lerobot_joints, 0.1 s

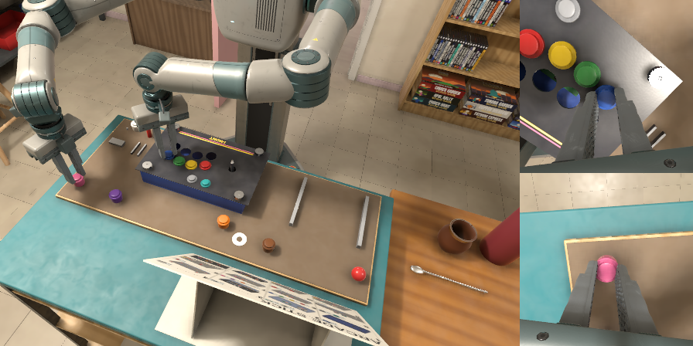R joints 78 38 -82 78 -100 88 -39, 708 -290 54, 0 0 -100, -98 20 0, 23. L joints 91 5 -99 91 -90 81 -46, 561 -87 88, 0 0 -100, 74 -67 0, 22. Torso joints 715. Base. Camera 1128 319 825, -62 -15 -77, -32 94 8
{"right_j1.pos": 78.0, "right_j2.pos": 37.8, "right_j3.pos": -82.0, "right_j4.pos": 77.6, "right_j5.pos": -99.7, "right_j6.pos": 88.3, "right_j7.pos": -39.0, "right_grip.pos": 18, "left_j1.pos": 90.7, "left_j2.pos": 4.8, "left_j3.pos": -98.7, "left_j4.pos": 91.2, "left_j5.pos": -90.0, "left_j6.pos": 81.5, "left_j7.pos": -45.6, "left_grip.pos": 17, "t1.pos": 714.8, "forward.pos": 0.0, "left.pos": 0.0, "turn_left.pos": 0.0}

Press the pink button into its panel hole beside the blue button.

{"right_j1.pos": 78.1, "right_j2.pos": 37.7, "right_j3.pos": -82.0, "right_j4.pos": 77.2, "right_j5.pos": -99.5, "right_j6.pos": 88.4, "right_j7.pos": -39.3, "right_grip.pos": 0, "left_j1.pos": 89.9, "left_j2.pos": 4.7, "left_j3.pos": -99.2, "left_j4.pos": 91.0, "left_j5.pos": -90.8, "left_j6.pos": 80.8, "left_j7.pos": -45.6, "left_grip.pos": 0, "t1.pos": 714.8, "forward.pos": 0.1, "left.pos": 0.2, "turn_left.pos": 0.0}
